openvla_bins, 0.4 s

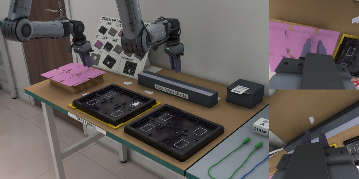R 196 -101 1648, 17 87 46, 41 36 -84, 27. L -242 -131 1798, 21 81 54, 71 25 -66, 24. Base. Camera 732, -7 -90 -42

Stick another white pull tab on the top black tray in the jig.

149 156 157 129 138 129 74 128 128 128 128 128 128 64 128 128 128
